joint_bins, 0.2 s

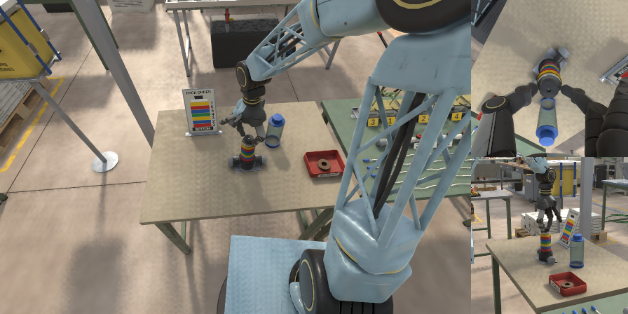R joints -1 20 24 119 -12 43 -16, 562 196 195, -1 0 -100, 67 75 -1, 43, tips 0 -34 176, 30 125 157, 0 32 178, -30 124 157. Torso joints 487. Camera 13 209 828, 58 4 -82, 7 -100 0

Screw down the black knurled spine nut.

140 130 142 128 119 130 67 74 128 128 128 128 128 128 128 128 128 128 128 128 128
